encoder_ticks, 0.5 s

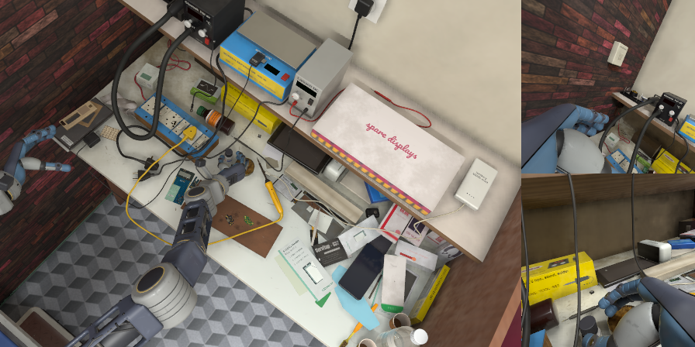R joints 19 75 40 70 17 -26 15, 983 -69 52, 59 61 -52, 72 -70 1, 33, tips 13 17 104, 20 62 105, 5 62 105, -8 34 56. L joints -7 -9 -5 146 25 -35 60, 639 145 352, 85 -41 -32, -44 -90 -1, 81, tips 13 10 103, 18 -89 104, 3 -89 105, -11 -90 102. Torso joints 468. Camera 467 -397 1248, 40 17 -90, 59 -80 11
2262,2900,2505,2845,2238,1752,2220,33,13,17,104,20,62,105,5,62,105,-8,34,56,1971,1950,1992,3706,2336,1650,2727,81,13,10,103,18,-89,104,3,-89,105,-11,-90,102,468

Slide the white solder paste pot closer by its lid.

2228,2924,2491,2791,2259,1768,2211,33,13,16,104,20,62,106,5,62,105,-8,34,56,1971,1950,1992,3706,2336,1650,2727,81,13,10,103,18,-89,104,3,-89,105,-11,-90,102,468
